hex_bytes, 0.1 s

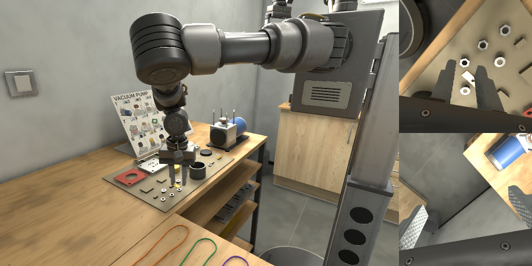R 376 -88 1179, -1 100 0, -91 -1 -41, 110. L -70 399 637, 0 100 1, -99 0 10, 27. Base. Camera 444, 0 34 94, 100 0 0

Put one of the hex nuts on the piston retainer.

8008008008008008000007F4801840800800800C1A800800800
